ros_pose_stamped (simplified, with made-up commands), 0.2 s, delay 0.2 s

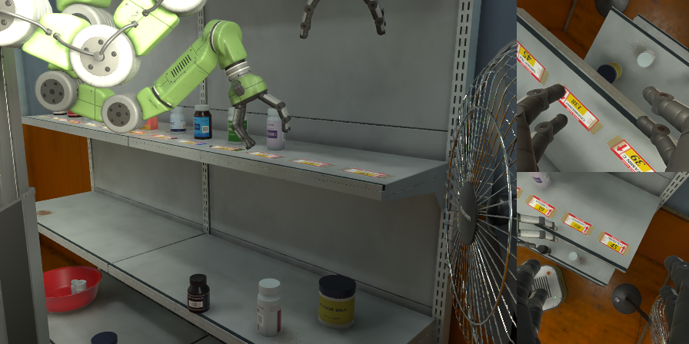R 658 -47 764, 16 44 -89, 96 -28 3, 126, tips 18 -74 147, 18 74 147, -18 74 147, -18 -74 147. L 517 128 526, 42 -9 -90, -88 19 -43, 82, tips 18 50 147, 18 -48 147, -18 -48 147, -18 48 147. Camera 480 -1010 688, 1 98 -22, 100 -1 0
right_pose: {position: {x: 0.6576, y: -0.0472, z: 0.7637}, orientation: {x: -0.775, y: -0.585, z: -0.199, w: 0.131}}
right_gripper: {position: 0.1261}
right_thumb: {thumb_x: 0.0184, thumb_y: -0.0738, thumb_z: 0.1467}
right_index: {index_x: 0.0184, index_y: 0.0736, index_z: 0.1467}
right_middle: {middle_x: -0.0184, middle_y: 0.0736, middle_z: 0.1467}
right_ring: {ring_x: -0.0184, ring_y: -0.0736, ring_z: 0.1467}
left_pose: {position: {x: 0.5168, y: 0.1280, z: 0.5259}, orientation: {x: -0.612, y: 0.760, z: -0.171, w: 0.140}}
left_gripper: {position: 0.0819}
left_thumb: {thumb_x: 0.0184, thumb_y: 0.0497, thumb_z: 0.1470}
left_index: {index_x: 0.0184, index_y: -0.0482, index_z: 0.1468}
left_middle: {middle_x: -0.0184, middle_y: -0.0482, middle_z: 0.1468}
left_ring: {ring_x: -0.0184, ring_y: 0.0481, ring_z: 0.1468}

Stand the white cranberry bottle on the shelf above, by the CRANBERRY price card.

right_pose: {position: {x: 0.6576, y: -0.0470, z: 0.7637}, orientation: {x: -0.775, y: -0.584, z: -0.200, w: 0.130}}
left_pose: {position: {x: 0.4713, y: 0.1008, z: 0.4732}, orientation: {x: -0.501, y: 0.823, z: -0.148, w: 0.224}}
left_gripper: {position: 0.0834}
left_thumb: {thumb_x: 0.0184, thumb_y: 0.0496, thumb_z: 0.1469}
left_index: {index_x: 0.0184, index_y: -0.0497, index_z: 0.1468}
left_middle: {middle_x: -0.0184, middle_y: -0.0497, middle_z: 0.1468}
left_ring: {ring_x: -0.0184, ring_y: 0.0496, ring_z: 0.1469}
